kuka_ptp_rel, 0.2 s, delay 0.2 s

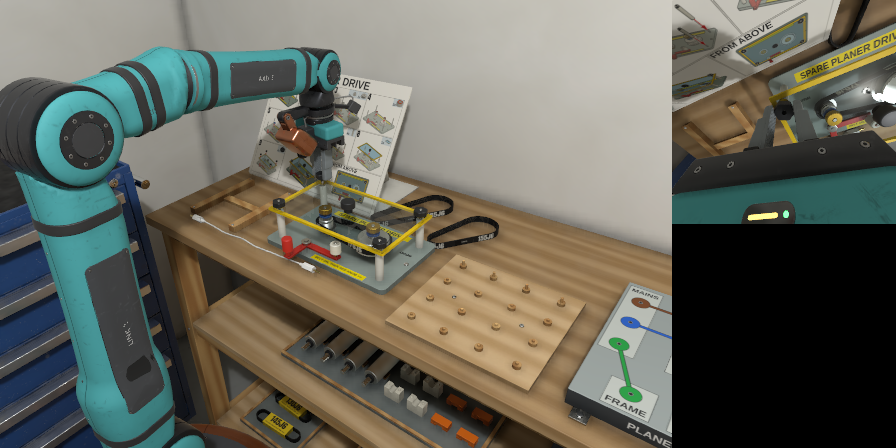R joints 5 -3 104 0 79 -162, 623 -47 111, 0 0 -100, -39 -92 0, 26. Camera -297 -589 612, 75 42 -51, 46 -89 -5

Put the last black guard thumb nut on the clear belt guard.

PTP_REL {A1 0.04, A2 0.02, A3 0.03, A4 0.03, A5 -0.01, A6 22.30}
GRIP(0.0)
